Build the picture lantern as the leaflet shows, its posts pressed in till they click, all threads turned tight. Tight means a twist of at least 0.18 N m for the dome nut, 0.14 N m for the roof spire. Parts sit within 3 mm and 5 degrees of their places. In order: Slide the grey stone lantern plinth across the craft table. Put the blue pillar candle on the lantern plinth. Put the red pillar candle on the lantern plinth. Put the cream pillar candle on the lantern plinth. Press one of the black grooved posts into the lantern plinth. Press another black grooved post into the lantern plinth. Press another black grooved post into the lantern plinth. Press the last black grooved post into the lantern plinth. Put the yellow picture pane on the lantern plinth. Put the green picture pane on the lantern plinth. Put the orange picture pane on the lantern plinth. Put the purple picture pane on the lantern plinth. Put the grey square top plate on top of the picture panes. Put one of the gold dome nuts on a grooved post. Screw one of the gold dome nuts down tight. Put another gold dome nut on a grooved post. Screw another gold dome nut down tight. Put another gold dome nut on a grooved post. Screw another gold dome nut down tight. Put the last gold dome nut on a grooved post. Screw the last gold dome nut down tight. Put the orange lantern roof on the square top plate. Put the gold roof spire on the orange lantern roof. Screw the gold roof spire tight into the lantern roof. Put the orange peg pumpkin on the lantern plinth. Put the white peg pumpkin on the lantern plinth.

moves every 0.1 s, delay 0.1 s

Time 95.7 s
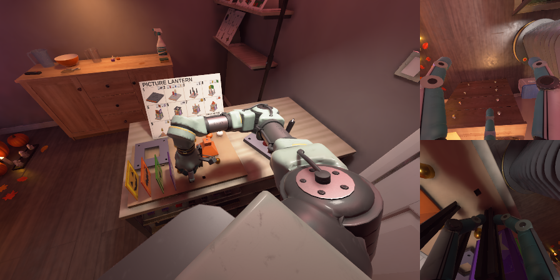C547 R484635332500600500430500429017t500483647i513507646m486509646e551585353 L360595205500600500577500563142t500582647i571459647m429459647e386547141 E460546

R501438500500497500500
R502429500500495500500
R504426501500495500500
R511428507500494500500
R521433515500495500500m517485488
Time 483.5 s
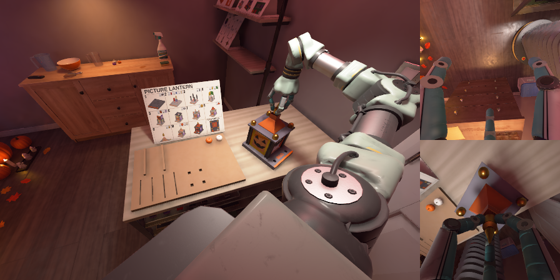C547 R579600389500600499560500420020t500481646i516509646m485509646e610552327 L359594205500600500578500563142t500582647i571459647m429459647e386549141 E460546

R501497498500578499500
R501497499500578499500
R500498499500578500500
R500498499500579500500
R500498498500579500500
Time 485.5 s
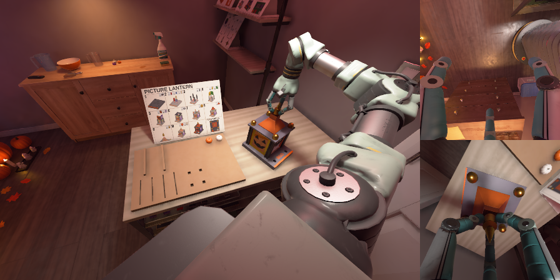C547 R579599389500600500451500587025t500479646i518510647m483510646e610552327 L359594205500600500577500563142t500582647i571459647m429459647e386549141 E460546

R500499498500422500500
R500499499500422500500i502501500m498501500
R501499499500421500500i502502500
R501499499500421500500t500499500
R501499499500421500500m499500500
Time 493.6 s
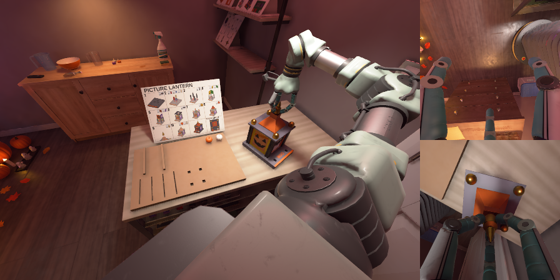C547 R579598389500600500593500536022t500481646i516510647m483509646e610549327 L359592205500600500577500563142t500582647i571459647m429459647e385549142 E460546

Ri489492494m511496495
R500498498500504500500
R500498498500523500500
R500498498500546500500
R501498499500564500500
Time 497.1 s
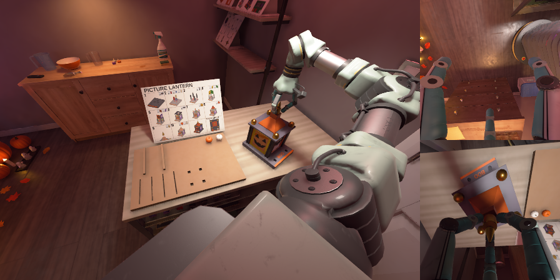C547 R579598389500600500402500521029t500478646i520511647m481511646e610550327 L359592205500600500578500563142t500582647i571459647m429459647e385549142 E460546

R500499499500421500500t500499500i501501500
R500499499500421500500e500502501
R501499499500421500500t500499500m499500500
R501498499500422500500
R501498499500422500500
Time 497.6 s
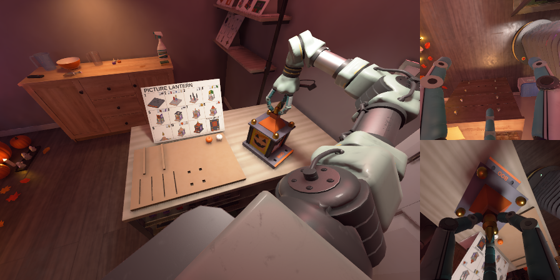C547 R579598389500600500433500426031t500476646i521512647m480512647e610550327 L359592205500600500577500563142t500582647i571459647m429459647e385549142 E460546

R500499499500422500500
R500499498500421500500
R500499498500421501500
R501499498500421501500e501501500
R501498499500422501500
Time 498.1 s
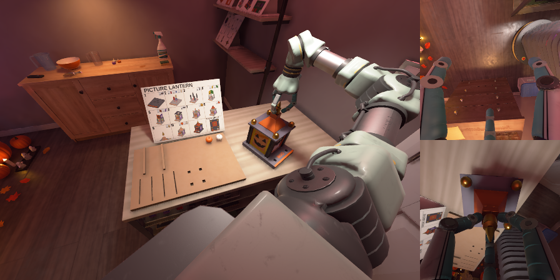C547 R579598389500600499530499405032t500476647i521512647m479512646e610550327 L359592205500600500577500563142t500582647i571459647m429459647e385549142 E460546

R501499499500422500500
R500499499500422500500
R500499499501421500500t500504500i496498500m503498500
R500499499501421500500t500505500i495498500m504498500
R501498498500425500500t500505500i495498500m504498500
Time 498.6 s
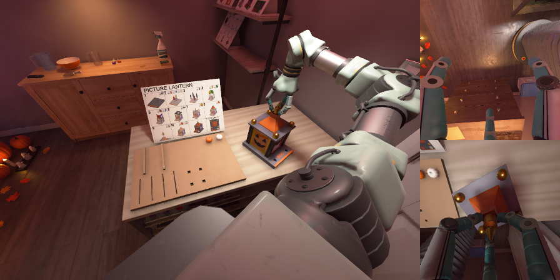C547 R579598389500600500598500478029t500478647i520511647m480511647e610549327 L359592205500600500577500563142t500582647i571459647m429459647e385549142 E460546

R501498498500445500500t500505500i495497500m504498500
R501498499500468500500t500502500i500499500m504498500
R501499499t500503499i496497498m503498499
Rt500507496i491493494m509496495
Rt500510495i487491493m512494493
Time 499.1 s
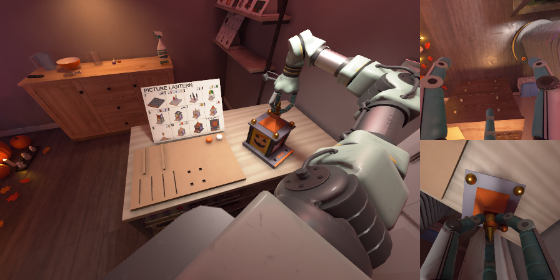C547 R579598389500600500593500536023t500481647i517510647m483509647e610548327 L359592205500600500578500563142t500582647i571459647m429459647e385549142 E460546

hold
R500498498500504500500t500509496i489493494
R500498498500523500500m511495495
R500498498500546500500
R501498499500564500500
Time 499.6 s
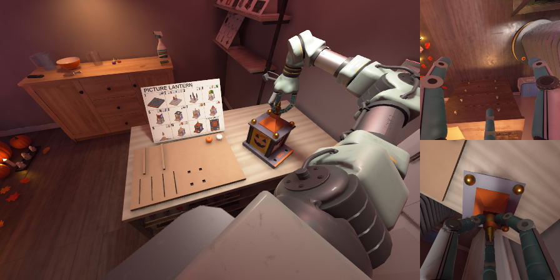C547 R579598389500600500596500527021t500482646i516509646m484509646e610548327 L359592205500600500578500563142t500582647i571459647m429459647e385549142 E460546

R501499499500574500500
R501499499500577500500i487493494
R500499498500578500500t500511495i486492492m513493493
R500499498500578500500t500512494i484491491m515492492
R500499498500578500500i483491491
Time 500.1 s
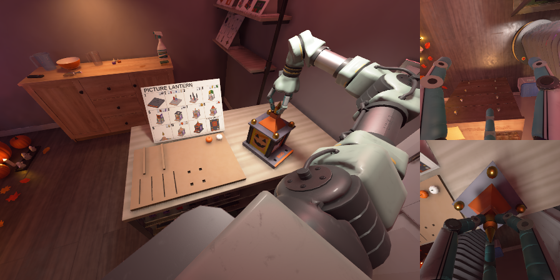C547 R579598389500600499576500435021t500482646i516509646m484509646e610549327 L359592205500600500577500563142t500582647i571459647m429459647e385549142 E460546

R501498498500578500500
R501498498500578500500m515491492
R501498498500578500500
R500498498500578500500
R500498498500579500500
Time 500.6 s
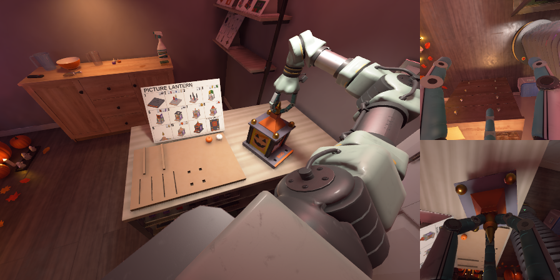C547 R579598389500600500483499401020t500482646i516509646m484509646e610549327 L359592205500600500578500563142t500582647i571459647m429459647e385549142 E460546

R500499498500579500500
R500499499500579500500
R500499499500578500500
R500499499500578500500
R500498498500578500500
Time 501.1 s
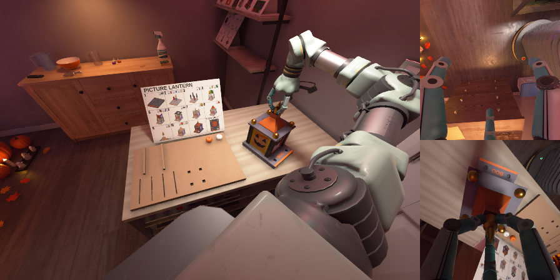C547 R579598389500600500406500465020t500482646i516509646m484509646e610549327 L359592205500600500577500563142t500582647i571459647m429459647e385549142 E460546

R500498498500578500500
R500498498500578500500
R500499499500578500500
R500499499500578500500
R500499499500579500500
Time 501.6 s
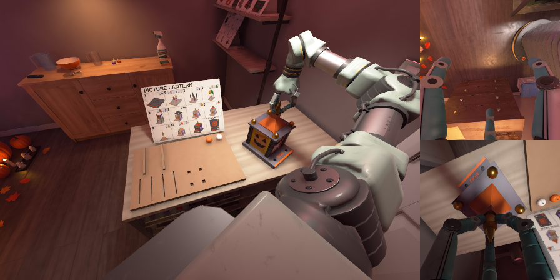C547 R579598389500600500422500563020t500482646i516509646m484509646e610550327 L359592205500600500577500563142t500582647i571459647m429459647e385549142 E460546

R500499498500571500500t500509496i487493494m511494494
R500499498500534500500t500503499i496498498m504498498
R500499499500491500500t500499500i501500500m499500500e500503501
R500498499500454500500t500498500i502501500m498501500
R500499499500437500500t500497500i503501500m498502500
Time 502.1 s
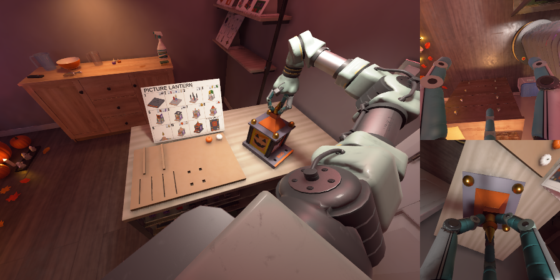C547 R579598389500600500466500594023t500481646i517510647m482509646e610550327 L359592205500600500577500563142t500582647i571459647m429459647e385549142 E460546

R501499499500430500500i503501500m498502500
R501499499500429500500t500498500
R501498499500428500500
R501499498500428500500i501501500m499501500
R501499498500428500500t500499500e500502501
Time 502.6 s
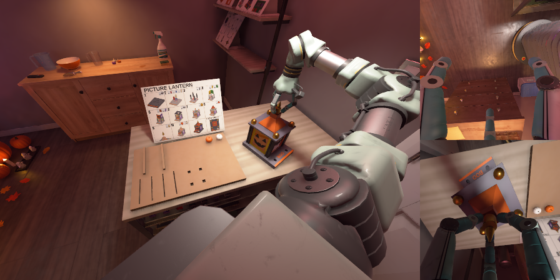C547 R579598389500600500405500530029t500477646i520511647m480511646e610550327 L359592205500600500578500563142t500582647i571459647m429459647e385549142 E460546

R501499498500428500500t500499500
R500498499500428500500
R500499499500428500500t500499500
R500499499500429500500
R500499499500429500500
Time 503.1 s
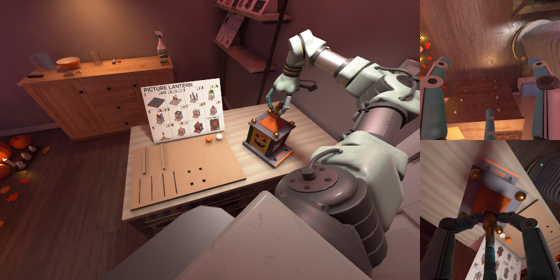C547 R579598389500600500421500439031t500476646i520512647m480512646e610550327 L359592205500600500578500563142t500582647i571459647m429459647e385549142 E460546

R501499499500429500500
R501499499500428500500
R501499498500428500500e500502502
R500498498500428500500t500504500i497498500m503498500
R500498498500428500500t500505500i496497500m504498500
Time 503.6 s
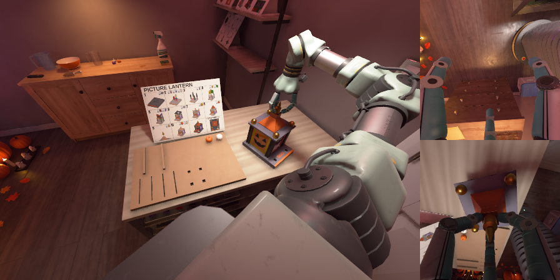C547 R579598389500600500503500400031t500476646i520512647m480512646e610549327 L359592205500600500578500563142t500582647i571459647m429459647e385549142 E460546

R500499499500432500500
R501499499500449500500t500505500i496497500m504498500
Rt500499500i499500500m504498500
Rt500502499i496498498m503498499
Rt500507497i491494495m509495495
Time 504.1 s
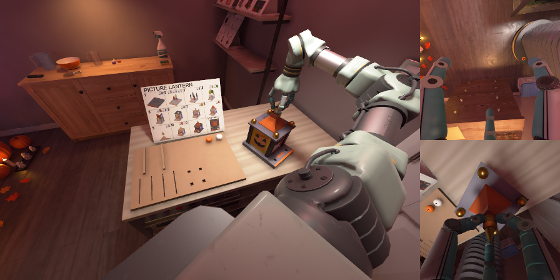C547 R579598389501600500568499427024t500480647i517511647m483509647e610549327 L359592205500600500577500563142t500582647i571459647m429459647e385549142 E460546

Rt500512495i485490492m514493492
Rt500510496i489492494m511495494
Rt500511495i487491493m513494493
R500499498500505500500t500517491i480487487m520489487
R500500498500511500500t500519490i477485485m523488485
R500500498500518500500t500519490i476485484m523487485
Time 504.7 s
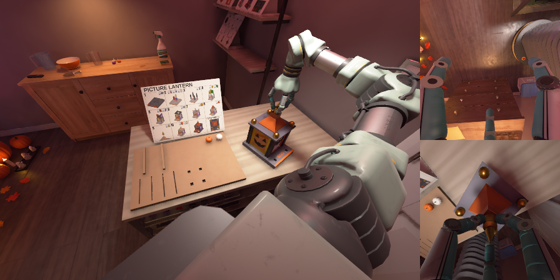C547 R579598389501600500569499428020t500482646i516510646m485509646e610549327 L359592205500600500577500563142t500582647i571459647m429459647e385549142 E460546

R500500499500523500500t500520489i475485483m523486484
R500500499500526500500m524486484
R501500499500528500500i474484482
R501499499500528500500t500521489m525485483
R501499498500528500500i473483481m525485482
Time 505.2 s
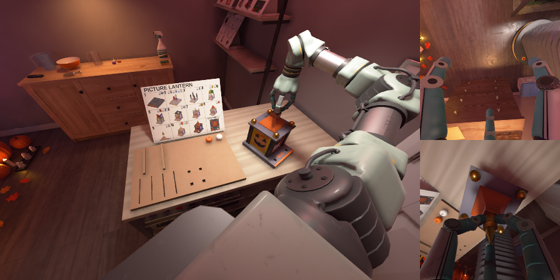C547 R579598389501600500546499411019t500482646i516509646m485509645e610549327 L359592205500600500577500563142t500582647i571459647m429459647e385549142 E460546

R501499498500528500500t500522488
R501499498500528500500i472483480m526484481
R501499499500528500500t500523487i471483479
R500499499500527500500m527483480
R500499499501527500500i471482478m528483479
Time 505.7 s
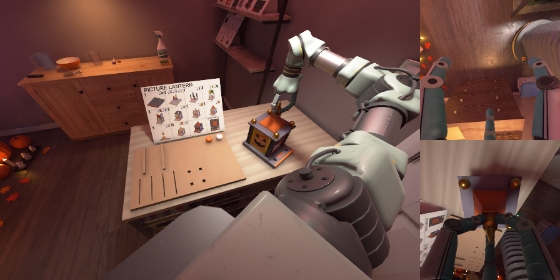C547 R579598389500600499510499400019t500482646i516509646m485509645e610549327 L360592205500600500578500563142t500582647i571459647m429459647e385549142 E460546

R500499499501527500500t500524486i470481477
R501499499500528500500m529482478
R501499499500528501500t500525485i469481476
R501499499500528501500
R501499499500527500500
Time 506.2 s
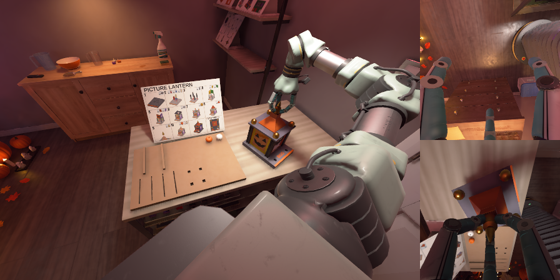C547 R579598389500600500473500404019t500483646i516509646m485509645e610550327 L359592205500600500577500563142t500582647i571459647m429459647e385549142 E460546

R501499498500527500500
R501499498500528500500
R501499498500528500500
R500499498500528500500
R500499499500528500500
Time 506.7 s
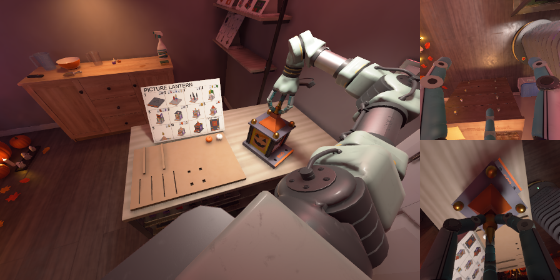C547 R579598389500600500440500420019t500483645i515509646m485509645e610549327 L360592205500600500578500563142t500582647i571459647m429459647e385549142 E460546

R500499499500527500500
R501499499500527500500
R501499498500527500500
R501499498500528500500
R501499498500527500500
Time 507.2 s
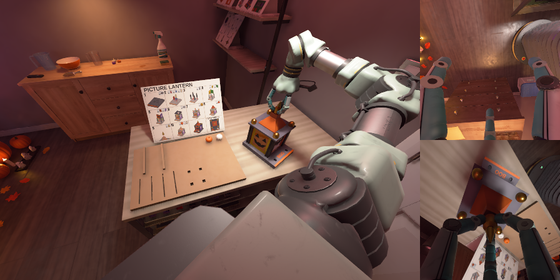C547 R579598389500600500415500447019t500483645i517508646m486510645e610550327 L360592205500600500577500563142t500582647i571459647m429459647e385549142 E460546

R501499498500523500500i467484476m526480478
R500500498500517500500
R500500498500513500500
R500500498500510500500i465486475m524479479
R500500498500510500500
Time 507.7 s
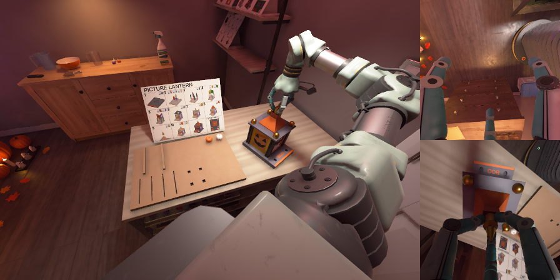C547 R579598389500600500404500473019t500482646i518506646m488510645e610550327 L360592205500600500577500563142t500582647i571459647m429459647e385549142 E460546

R500500498500510501500
R500499498500498500500t501525485i464487475m523478479
hold
hold
hold
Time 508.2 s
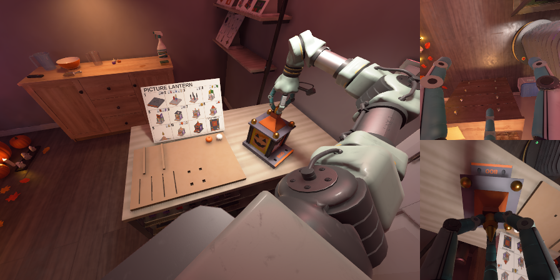C547 R579598389500600500402500478019t500482646i518507646m488510645e610550327 L360592205500600500577500563142t500582647i571459647m429459647e385549142 E460546

Rt501525485i464488475m523478479
Rt501516492i477491487m516487489
Rt500503499i496498499m503497499
Rt500499500i501500500m499500500
Rt500498500i502501500m498501500
Rt500497500i503502500m497501500
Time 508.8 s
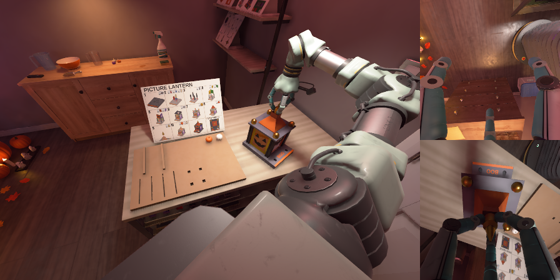C547 R579598389500600500403500476022t500481646i519507647m486510646e610550327 L360592205500600500577500563142t500582647i571459647m429459647e385549142 E460546

R501499499t500495500i505504500m495503500
Rt500493500i504504500m493503500
Rt500495500i502504500m493502501
Rt500498500
Ri500502500
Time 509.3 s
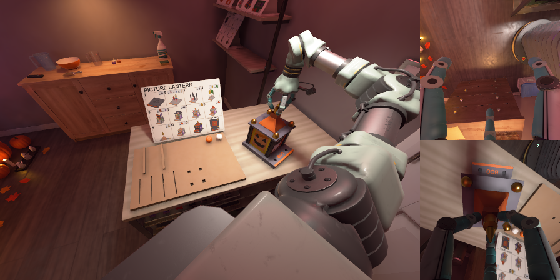C547 R579598389500600500403500476036t500473646i524511646m479514646e610550327 L359592205500600500578500563142t500582647i571459647m429459647e385549142 E460546

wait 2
R501498498i499500500m500499500
R501497498500497500500t500503499i494497498m505497498
R501497499500481500500t500502500i497499500m502498500
R500497499500463500500t500503500i496498499m504498499
R500498499500448500500t500507498i492495497m509495497
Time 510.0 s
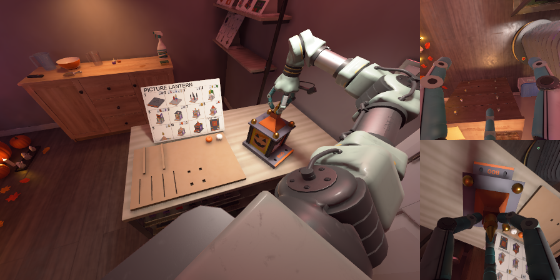C547 R579598389500600500405500468032t500475646i520512646m479512646e610550327 L359592205500600500578500563142t500582647i571459647m429459647e385549142 E460546

R500499498500444500500t500501500i499499500m501499500
R500499498500457500500t500499501i502501501m498501501
R501499499500474500500i505502502m495503502
Ri503502501m497502501
Rt500504501i498499501m503499501
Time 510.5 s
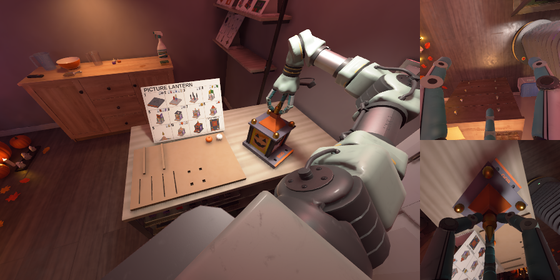C547 R579598389501600500438500422031t500476647i520512646m480511646e610549327 L359592205500600500578500563142t500582647i571459647m429459647e385549142 E460546

Rt500505500i496498500
Rt500506500m504498500
Rt500506500i495497500m505497500
Rt500501500i499500500m503498500
Rt500505497i493496497m507496497
Rt500510494i487492492m513493492
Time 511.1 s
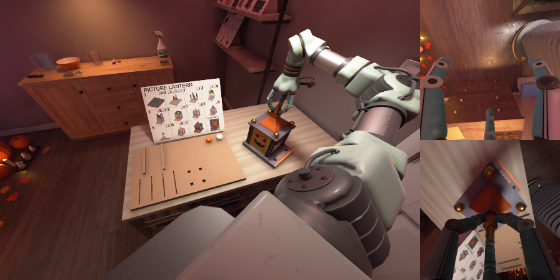C547 R579598390501600500439500421023t500481648i518510647m483510648e609549327 L359592205500600500577500563142t500582647i571459647m429459647e385549142 E460546

Rt500514493i483490490m517490490
Ri484491491m516491491
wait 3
R501499498501505500500t500519490i476486485m523487485
R501500498501511500500t500526485i469482477m530483477
R500500498500518500500t500526484i469482476m531482476
